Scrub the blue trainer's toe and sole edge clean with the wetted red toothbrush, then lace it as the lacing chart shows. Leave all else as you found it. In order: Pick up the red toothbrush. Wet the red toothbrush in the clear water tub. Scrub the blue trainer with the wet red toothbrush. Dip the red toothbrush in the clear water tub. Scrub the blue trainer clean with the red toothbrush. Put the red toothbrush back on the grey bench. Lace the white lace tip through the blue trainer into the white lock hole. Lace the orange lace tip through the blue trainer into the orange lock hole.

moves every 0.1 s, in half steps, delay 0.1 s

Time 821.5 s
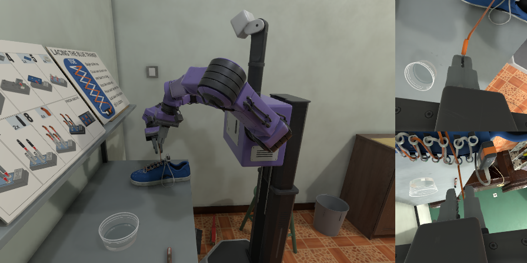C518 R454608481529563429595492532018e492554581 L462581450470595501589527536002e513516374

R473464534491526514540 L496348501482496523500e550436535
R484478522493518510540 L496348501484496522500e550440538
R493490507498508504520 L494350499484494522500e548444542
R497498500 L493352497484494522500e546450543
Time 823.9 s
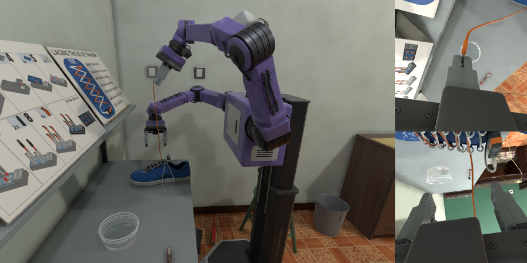C518 R450602487516563424597505524064e499553588 L460528449450585482578553534002e531496389

R497516524507440551500 L484668484518490467500e440552462
R495514523508440553500 L487668485518488467500e441554466
R499514526508438553500 L491664484518488467500e444558466
R499514526508438553500 L496656478519482472500e453558465
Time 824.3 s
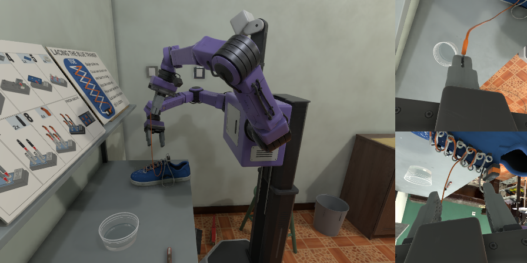C518 R450605491520571433577531556060e497554587 L457556446468594489584533544002e521504382

R497514527508440553500 L499646468520474476500e463556462
R495514523507440551500 L505634455519460482500e480550458
R495514523506440553500 L510620441517450486500e495542452
R498514521506438553500 L516606427514438492500e512534447
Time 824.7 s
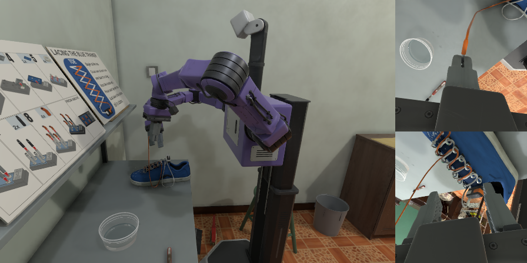C518 R449608495519580443540547579060e497554587 L457581441483598496578516561002e514513376

R501514522503440552500 L522596418514430495500e525526445
R503516518500438552500 L528588419510422497500e530522449
R503516515499438550500 L534582427510420497500
R507518513496438550500 L540578446509420496500
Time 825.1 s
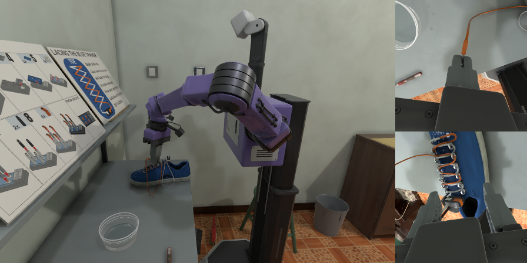C518 R449610498512585450494551586060e498556588 L460598427487599497547508588002e517518367

R508518511493438549500 L548574468508422497500
R511518509492436547500 L557568491506422495500e505492504
R515520507491434546500 L565562508505420494500e494486516
R515520504488434545500 L570558521505420494500e487482527
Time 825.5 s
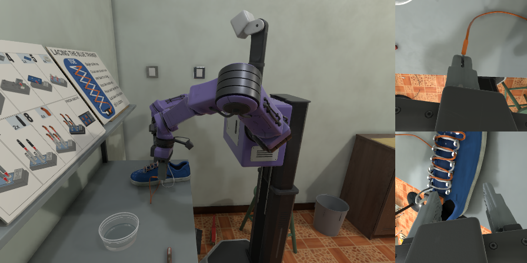C518 R450613500506586450449546573060e501558591 L469611422491600497502503600002e521519364

R518522502487434544500 L571558528507420493500e484478536
R520522500487434544500 L572558532507420493500e480478541
R521520502487434544500 L571556533507420493500e477480546
R521520502485434545500 L564558538505420494500e468484555
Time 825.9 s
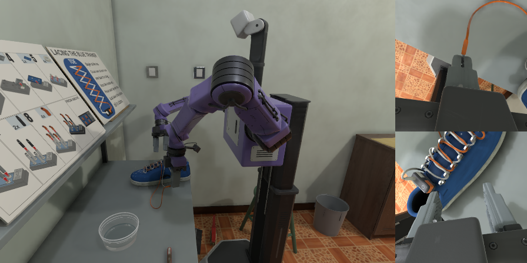C518 R453617501504584445416532543060e505561593 L481621427496600498456501590002e518515370

R521520502485434545500 L551560544506420495500e459488566
R520522500485432545500 L528562556508420494500e447498580
R520520500488436541500 L505564568509420496500e439510590
R514514500491454529500 L480568578509420496500e437516612
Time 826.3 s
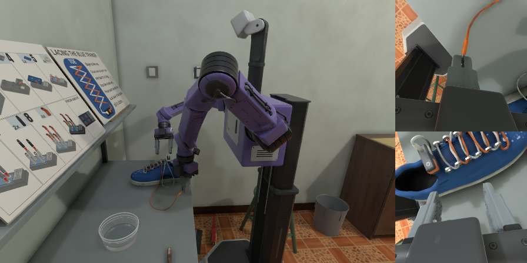C518 R457620501506580440401510504060e509564596 L489631434500600500420500560002e511513381

R508508501 L464568587510422497500e445516636
L461560590509428499500e460512647
L465550584507438500500e476512638
L474536577506452501500e490512620
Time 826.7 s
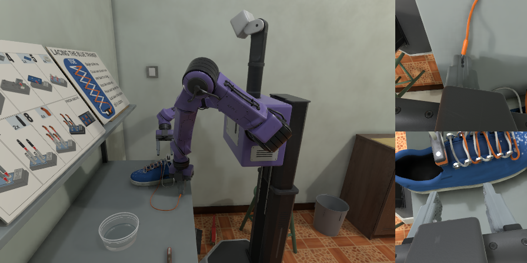C518 R458622501507579439401500489060e510565596 L484642449502600505402501519002e501516402

L485526565504466502500e498510597
L493514545503480500500e503506562
Le502502530
hold
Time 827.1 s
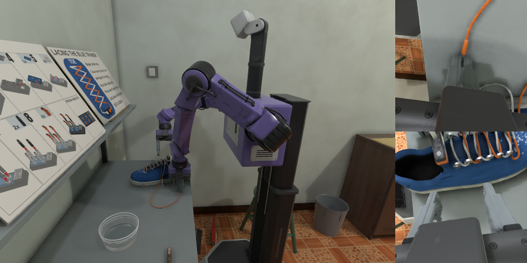C518 R458622501507579439401500489060e510565596 L481647459500600507400500499002e500517420

hold
hold
L500500500500500500512
hold
L499500498
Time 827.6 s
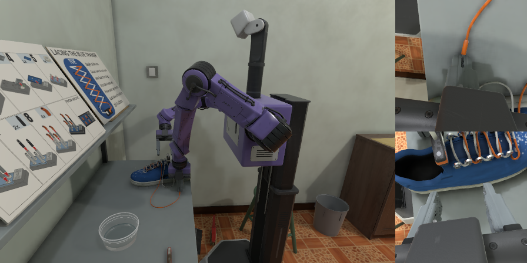C518 R458622501507579439401500489060e510565596 L481647459500600507400501499013e500517421

hold
L499496498501502502526
L499476496503502500500e514480492
L499456488508500501500e521466468
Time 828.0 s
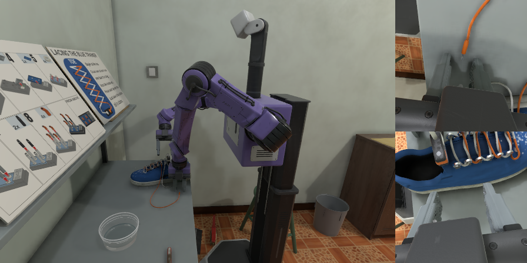C518 R458622501507579439401500489060e510565596 L481647459500600507400500499040e500517421

L499454478527500500500e513476405
L502466469549500499500
L502478462564500501500
L501482457572500500500e521594241
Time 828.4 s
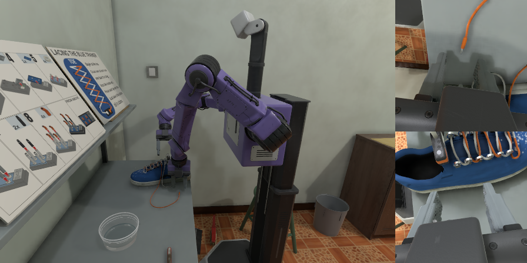C518 R459622501507579439401500489060e510565596 L481640457500598520400500499040e502514408

L501482457573500499500e556636236
L501480457573500499500e593666259
L501478457574498501500e628682295
L499476454572498500500
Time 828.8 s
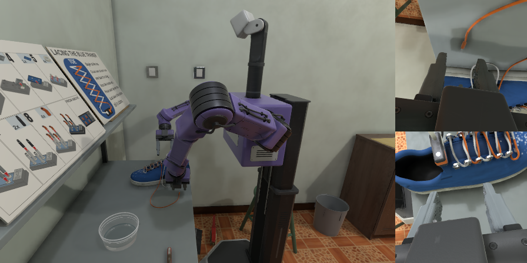C518 R458622501507579439401500489060e510565596 L481636450500581559400501500040e509533365

L498484462550498501500
L497492475
L498496494510500500500
L498498501
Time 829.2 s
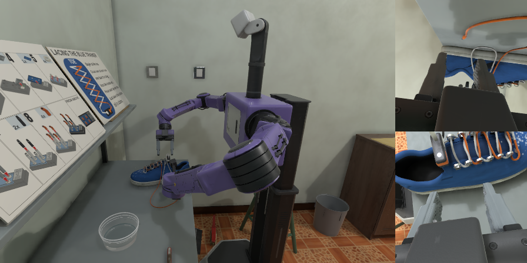C518 R459622501507579439401500489060e510565596 L481634443499559581400500499040e527555346

hold
hold
hold
hold
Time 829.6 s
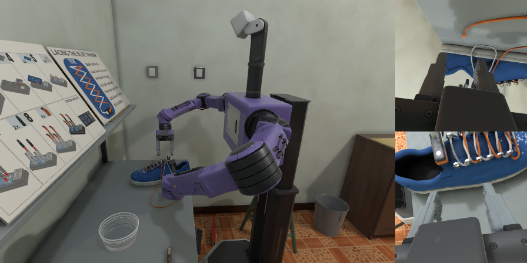C518 R458622501507579439401500489060e510565596 L481633443499557582400500499040e528556346

hold
hold
hold
hold
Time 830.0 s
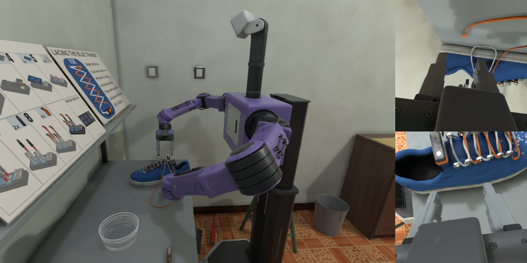C518 R458622501507579439401500489060e510565596 L481633443499557582400500499040e528556346

L500518520508504501474
L498534538517508500500
L498546548522510499500
L497542544522510499500
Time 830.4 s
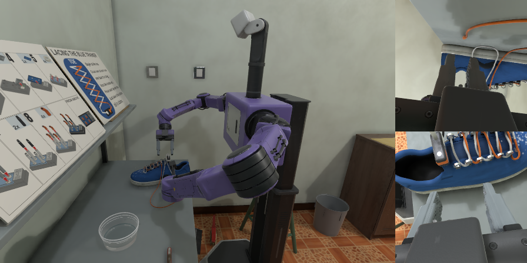C518 R459622501507579439401500489060e510565596 L481636446501554584400500501014e525559347

L499534533
L500526520508504501500
L501520512
L502516506
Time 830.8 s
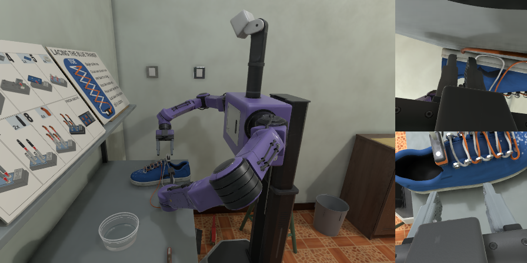C518 R458622501507579439401500489060e510565596 L480642452505546589400500506014e520568350

hold
hold
L500502500500498500486
hold
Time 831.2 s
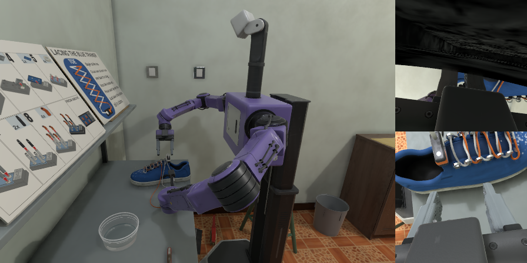C518 R458622501507579439401500489060e510565596 L481644453506545589400500506014e520569351

hold
L498502501500500500500
L498502501497500500500
L500502503490500500500
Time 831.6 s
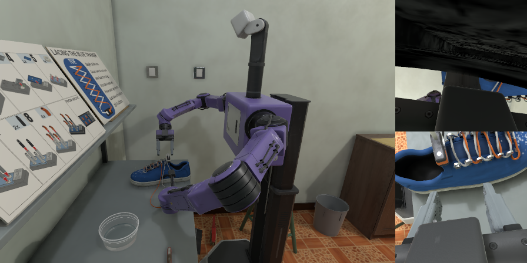C518 R459622501507579439401500489060e510565596 L481644453505545589400500506004e520569351

L500504503481500501500
hold
hold
L500502500496500501500
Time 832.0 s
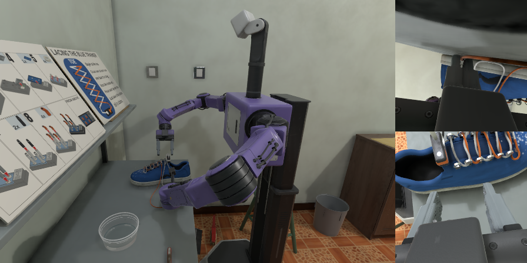C518 R459622501507579439401500489060e510565596 L481644453505551586400500506004e518566352

hold
hold
hold
L498476501497500500500
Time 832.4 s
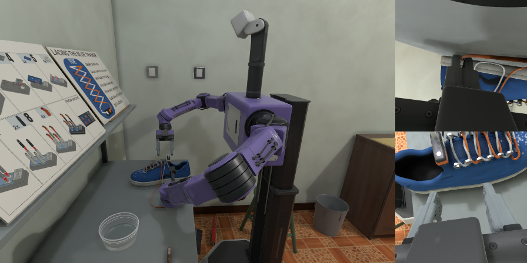C518 R459622501507579439401500489060e510565596 L481644453505553585400500506004e517565352

L494450505e500464497
L476420515496506501500e489446508
L459406525493510500500e476438517
R500500500 L441396535493512500500
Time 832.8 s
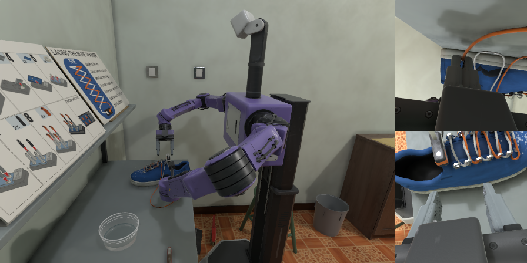C518 R458622501507579439401500489060e510565596 L479637454505554584400500507004e517560352

L433396541490514500500
L434406545492512499500
L442420549490510497500
L452442557488506494500
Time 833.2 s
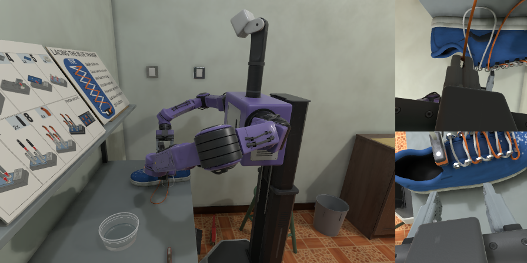C518 R458622501507579439401500489060e510565596 L469620460512558580401500514004e510548359

L461464562486502491500
L471486570485500489500
L476500574483496487500e453478585
L480506576483496487500e457484588
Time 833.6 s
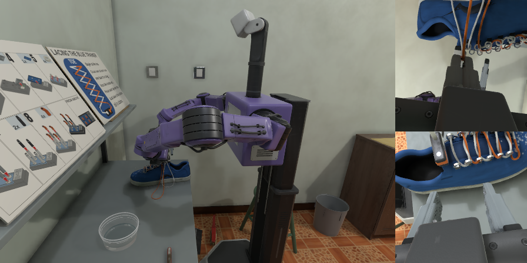C518 R458622501507579439401500489060e510565596 L462613470517564575402507517004e501541371

L482508572483494487500e463488586
L487504551489496491500e475492562
Le488498531
hold
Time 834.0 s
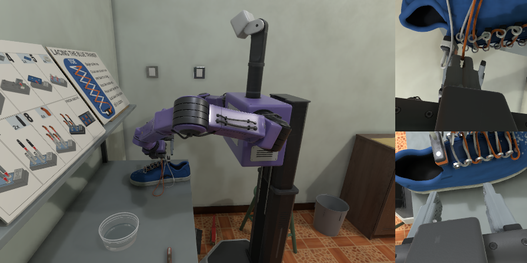C518 R458622501507579439401500489060e510565596 L458614482521569569402516513004e494539385

hold
L502500499
hold
R500500500500500500460 L500506503
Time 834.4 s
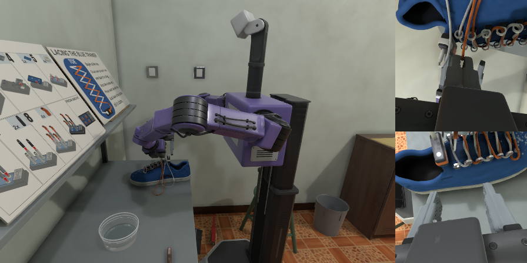C518 R458622501507579439401500489060e510565596 L458614483521569569402516513004e494539386

R500500500500500500460 L500512503
R500500500500500500460 L501520504
L499524506
L500522507
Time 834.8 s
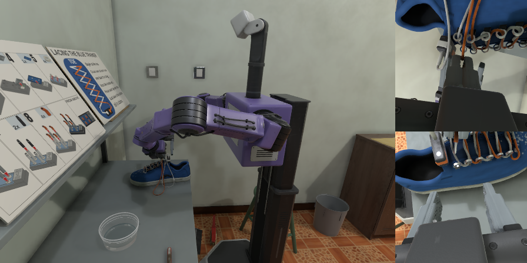C518 R458622501507579439401500489060e510565596 L458615484521569569402516513004e493540387

R500500500500500500460 L500518507498500501500
R502502496506504501486 L500512507500500500500
R506504491518514502500 L500508507503500500500
R508506487530522501500 L503506510509500499500
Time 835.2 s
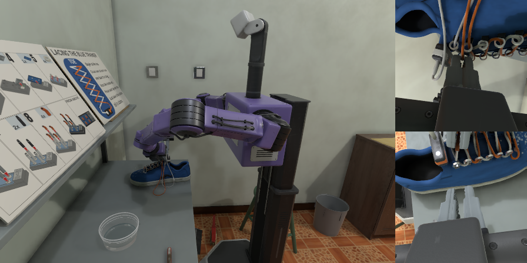C518 R458622501507579439401500489012e510565596 L458619485521570569402516513004e492541388

R508508484537526500500 L504506512515500497500
R507508483537526500500 L504506512519500496500
R506508484533524501500e459496470 L503506510520500498500
R504508485526518501500 L503504510518500497500
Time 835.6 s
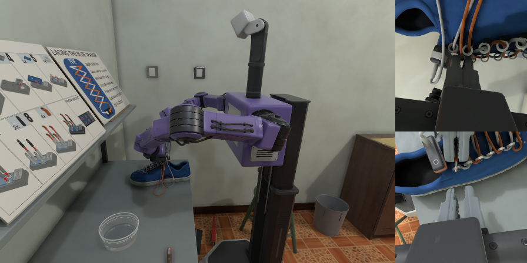C518 R460623498500589455400501503012e505563593 L459620487522564573402517514004e492546387

R502508486516512501500 L503504510512500499500
R502508486 L503504510
R501508484 L501502509
R499506488
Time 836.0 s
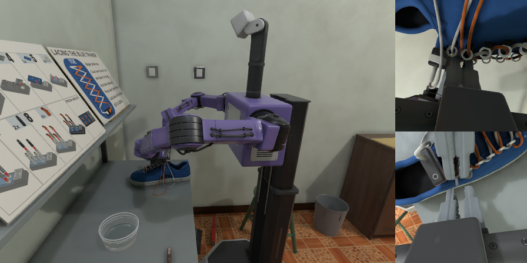C518 R460625496496594466401500511012e500563590 L459620488522558578403516516004e492551385

hold
hold
R500500500
R500500500500500500488
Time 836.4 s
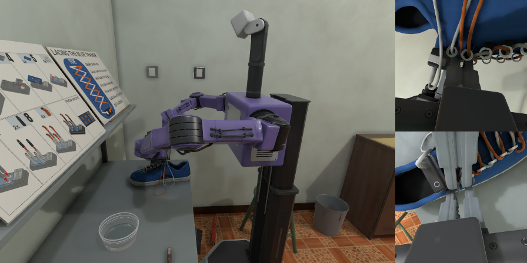C518 R460626494496594466401500511012e499563588 L459621489522558578403516516004e491551386

hold
hold
hold
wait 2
L498500501500502500510
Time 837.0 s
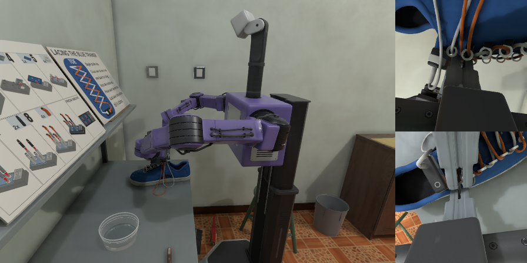C518 R460626494496594466401500512002e499563588 L459620489522558578402516515004e491551386

L497500502500502500508
R500500507 L496500501
R502502516
R504504526
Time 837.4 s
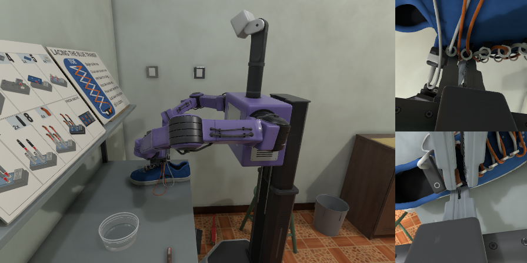C518 R460626494496594466401500511002e499563588 L458620489522558578403516516012e491551386

R504506534
R506506543
R506508550
R508508556
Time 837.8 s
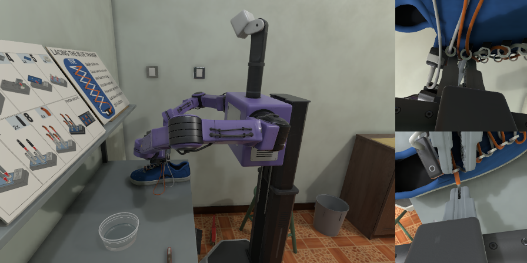C518 R461626500495594466401499512002e503563592 L458620489522558578403516516012e491551386

R508506559502500499500
R505490558503498500500
R498464556507496503500
R483428544516492508500
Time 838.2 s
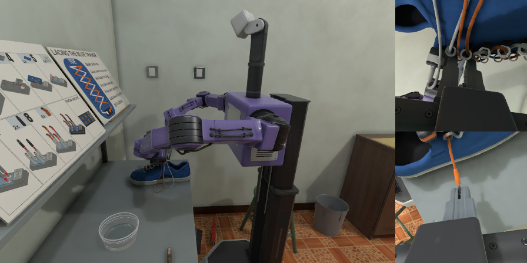C518 R462627509496594466401499511002e511562597 L458620489522558578403516516012e491551386

R467396533523486515500e492474496 L500496500
R459376522528484519500e475468486 L497478495
R462366515528486519500e466466480 L495456489
R471360508524492520500 L491440484500498500500e514470478
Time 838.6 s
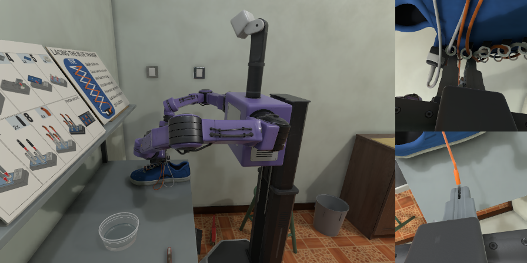C518 R458612516491597476400491504002e512558598 L458620489522558578403516516012e491551386

R482358503521498519500 L490436480501494502500e517466473
R487356499517502520500 L488446477499488506500
R490354497516504518500 L486452471497480510540
R492354496513504518500 L483464466495470513540
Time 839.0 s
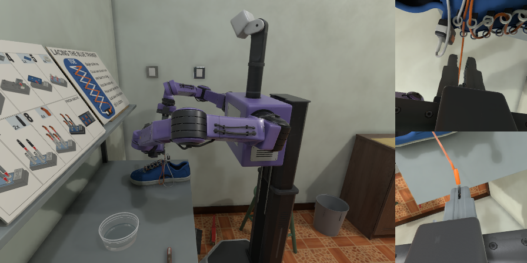C518 R454589517480597488402480499002e507551594 L457610486519558579402515513012e494545382

R495356496513504518500 L483472463496464518540
R495356496513504518500 L481476460497460520540
R496362498513504518500 L482478461497462520539
R496378501510504515500 L486484471497472512500
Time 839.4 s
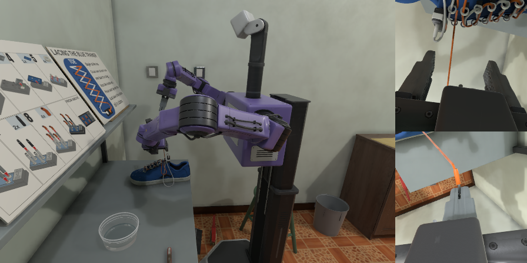C518 R452564517470595496405470500002e504540590 L454604480498561579400506494084e500535375

R495396503507504510500e499448474 L494490485
R494420509503502505500e499466481
R495438511
R497464510 L500502500500500500500
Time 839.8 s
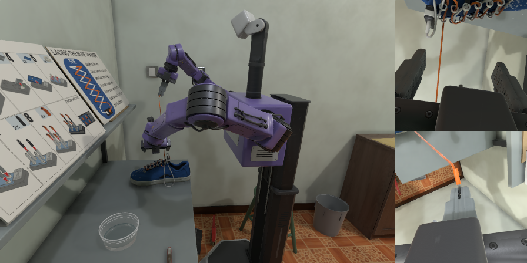C518 R452545517463593501407463500002e504530585 L452602476485562577402500481094e504530373

hold
hold
R500498500
hold
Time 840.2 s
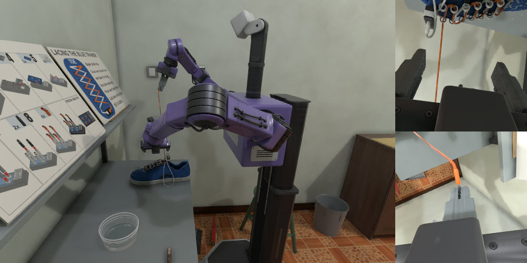C518 R451541518463593501407463500002e504528584 L452602476485562577402500481094e504530373

hold
hold
hold
hold
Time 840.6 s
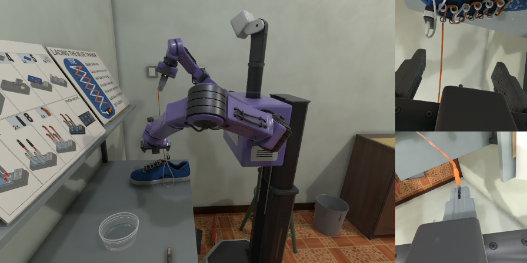C518 R451540518463593502407463500002e504528584 L452602476485562577402500481094e504530373

hold
hold
hold
R497556500499506491500 L470508489497504500500
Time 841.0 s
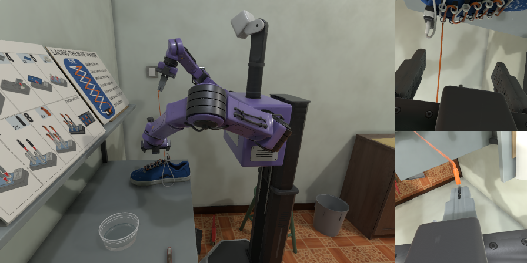C518 R451540518463593501407463500002e504528584 L452602476485562577402500481094e504530373

R494612502498512480500 L446518482493510500500
R490656503496516471500e482560516 L446518482
R488666504494516467500e481564514 L466512490
R491666504494516467500e481566511
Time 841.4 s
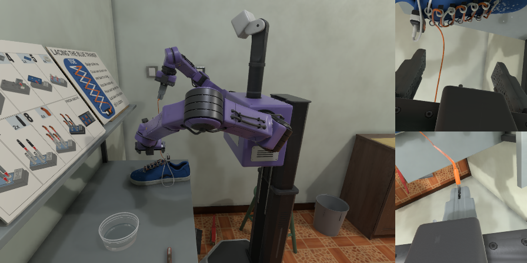C518 R450555518472596502404472505002e503533586 L446604474488564576401500485094e502533375

R495662503495518469500e484560509
R497654510496524474500e487558507
R496642518495532476500e495554511
R493626532494542482500
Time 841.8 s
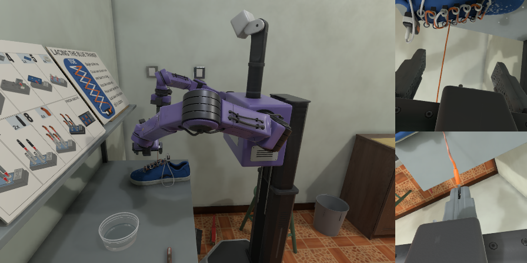C518 R449583519490600502402490517002e500544587 L444605473489564576401499486094e501533375

R494610546496552488500
R496592560498564494500
R499580567499572498500
R505572568499578498500
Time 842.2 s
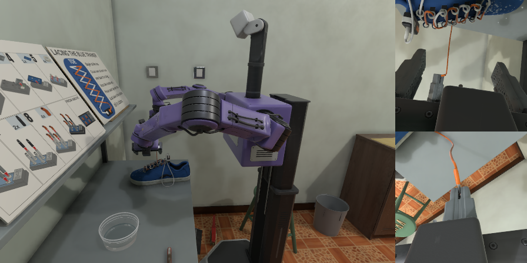C518 R448603526500600501410499544002e502551590 L444605473489564576401500486094e501533375

R508568563500580500500
R519562550500580500500e539524526
R528558536500580500500
R544554520500580500500
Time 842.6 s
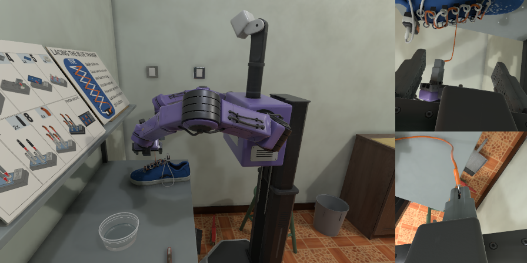C518 R449615537500600500440500580002e508554596 L444605473489564576401500486094e501533375

R553550506500580500500
R561546496500580500500
R565546491500580500500
R566546489500580500500
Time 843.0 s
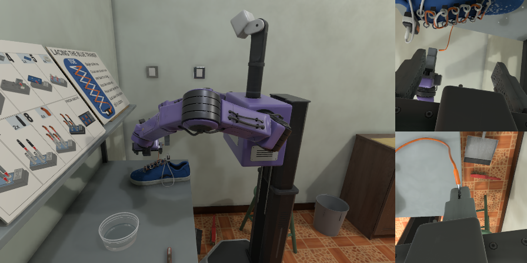C518 R457624539500600500483500599002e514557599 L444605473489564576401500486094e501533375

R566546489500580500500
R560544484500580500500
R551544478499580498500
R533542464496580498500e488510494
